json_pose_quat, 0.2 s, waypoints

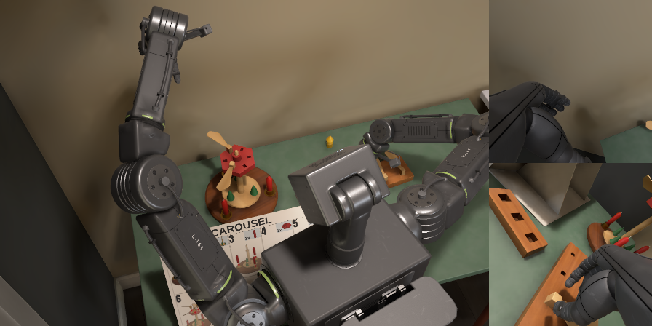R 388 -297 70, -2 -1 -100, 16 99 -1, 12, tips 13 22 104, 13 57 105, 5 37 62, -9 34 56, -18 33 50. L 581 100 587, 0 0 -100, -100 0 0, 81, tips 13 10 103, 18 -89 104, 3 -90 105, -11 -90 102, -24 -88 86. Base. Camera -310 340 1439, 54 -24 -80, -48 -87 -6
{"right": {"position": [0.388, -0.297, 0.070], "rotation": [0.010, -0.079, -0.997, 0.004], "gripper": 0.012, "thumb": [0.013, 0.022, 0.104], "index": [0.013, 0.057, 0.105], "middle": [0.005, 0.037, 0.062], "ring": [-0.009, 0.034, 0.056], "little": [-0.018, 0.033, 0.050]}, "left": {"position": [0.581, 0.100, 0.587], "rotation": [0.000, -0.707, 0.707, 0.001], "gripper": 0.081, "thumb": [0.013, 0.010, 0.103], "index": [0.018, -0.089, 0.104], "middle": [0.003, -0.090, 0.105], "ring": [-0.011, -0.090, 0.102], "little": [-0.024, -0.088, 0.086]}, "base": [0.000, 0.000, 0.000]}

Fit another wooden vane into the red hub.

{"right": {"position": [0.389, -0.296, 0.050], "rotation": [0.010, -0.075, -0.997, 0.008], "ring": [-0.009, 0.034, 0.055], "little": [-0.018, 0.033, 0.051]}}
